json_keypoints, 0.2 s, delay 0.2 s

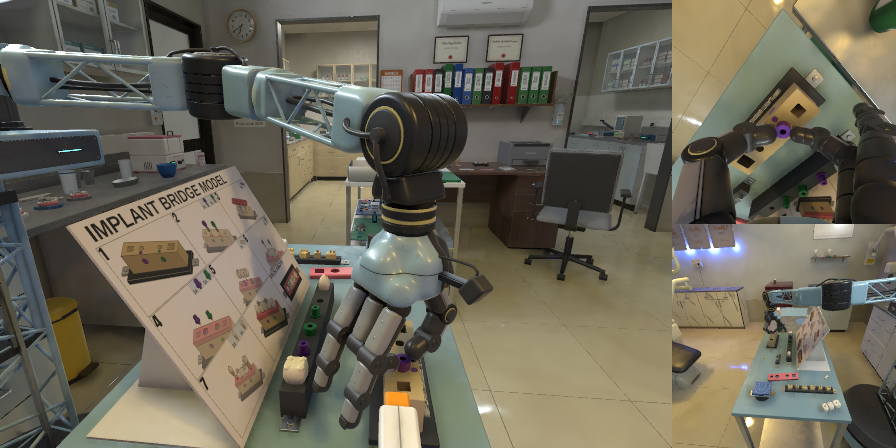R 904 -93 927, 0 0 -100, -69 -72 0, 15, tips 0 -21 157, 30 98 175, 0 17 160, -30 97 176. Camera 917 -480 1224, -23 93 -29, 97 23 -1
{"arm": {"points": [903.9, -92.7, 1047.4, 916.2, -80.3, 927.4, 891.9, -105.5, 927.4], "thumb": [0.0, -21.1, 157.3], "index": [30.3, 98.3, 175.3], "middle": [0.0, 17.2, 160.3], "ring": [-30.3, 97.0, 175.8]}}

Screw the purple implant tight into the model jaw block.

{"arm": {"points": [904.9, -93.0, 1046.7, 913.3, -71.4, 926.7, 896.7, -114.6, 926.7], "thumb": [0.0, -25.9, 157.3], "index": [30.3, 110.7, 167.9], "middle": [0.0, 23.6, 159.4], "ring": [-30.3, 110.0, 167.8]}}
